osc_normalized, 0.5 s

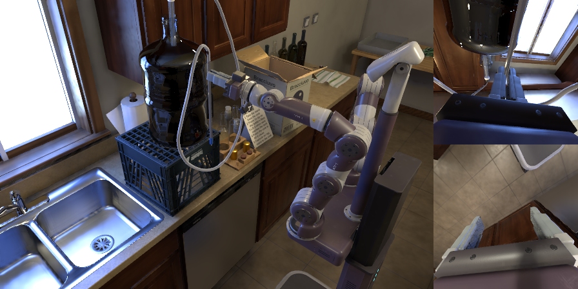R 149 -420 976, 0 1 -100, 41 91 1, 94. L 443 266 1545, 97 20 17, -20 98 -1, 9. Base. Camera -286 1049 2012, 55 -61 -57, -74 -67 -1

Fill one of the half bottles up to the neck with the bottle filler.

[0.001, 0.005, 0.002, 0.000, 0.000, 0.000, -1.00, 0.002, 0.005, -0.002, 0.000, 0.000, 0.000, 1.00, -0.082, -0.138, 0.000]
